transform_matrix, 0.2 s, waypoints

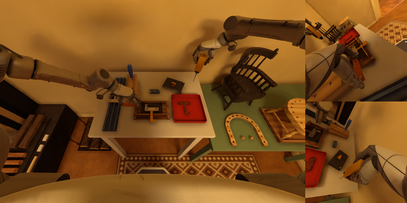R 739 -291 223, 3 -2 -100, 43 90 0, 36, tips 14 23 134, 24 75 135, 6 75 135, -11 75 131. L 533 140 71, -2 -2 -100, 2 100 -2, 84, tips 10 1 134, 26 -99 136, 7 -99 136, -12 -47 60. Base. Head 0 55. Camera 130 -1 681, 57 0 -82, 0 -100 0
right matrix: -0.901 0.433 0.035 0.739 0.432 0.901 -0.019 -0.291 -0.040 -0.002 -0.999 0.223; gripper: 0.036; thumb: 0.014 0.023 0.134; index: 0.024 0.075 0.135; middle: 0.006 0.075 0.135; ring: -0.011 0.075 0.131
left matrix: -1.000 0.019 -0.015 0.533 0.019 1.000 -0.018 0.140 0.015 -0.019 -1.000 0.071; gripper: 0.084; thumb: 0.010 0.001 0.134; index: 0.026 -0.099 0.136; middle: 0.007 -0.099 0.136; ring: -0.012 -0.047 0.060
base: 0.000 0.000 0.000
head: 0.000 0.959

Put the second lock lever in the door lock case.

right matrix: -0.901 0.433 0.036 0.738 0.432 0.901 -0.018 -0.290 -0.040 0.000 -0.999 0.224; gripper: 0.021; thumb: 0.017 0.062 0.120; index: 0.022 0.052 0.128; middle: 0.006 0.062 0.130; ring: -0.011 0.070 0.130
left matrix: -1.000 0.012 -0.016 0.530 0.013 1.000 -0.025 0.084 0.016 -0.025 -1.000 0.073; gripper: 0.069; thumb: 0.010 -0.007 0.135; index: 0.025 -0.095 0.136; middle: 0.007 -0.095 0.135
